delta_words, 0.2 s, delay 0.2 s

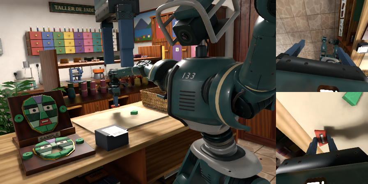R -174 368 1498, 0 100 0, 34 0 -94, 32. L -41 15 418, 0 100 0, -36 0 93, 110. Base. Camera 438, -1 19 98, 100 5 0

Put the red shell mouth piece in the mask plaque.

R left 15 up 13 near 54 ccw 18 close 32 L right 0 B500500500
